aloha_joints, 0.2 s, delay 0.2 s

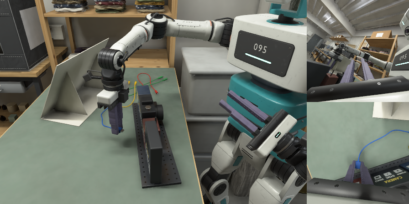R joints 98 23 -106 66 -78 81 87, 578 -164 72, 0 0 -100, -71 -70 0, 19. L joints -29 15 3 138 -59 53 -46, 307 62 243, 37 -84 39, -82 -10 56, 26. Torso joints 376. Base. Camera 732 457 549, -37 -78 -51, -90 43 1
[-0.506, 0.254, 0.056, 2.404, -1.036, 0.931, -0.810, 0.20, 1.706, 0.401, -1.854, 1.158, -1.369, 1.411, 1.520, 0.15, 0.376, 0.000, 0.000, 0.000]

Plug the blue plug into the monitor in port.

[-0.507, 0.252, 0.056, 2.399, -1.034, 0.935, -0.816, 0.20, 1.722, 0.345, -1.837, 1.245, -1.367, 1.420, 1.225, 0.00, 0.377, 0.000, 0.000, 0.000]
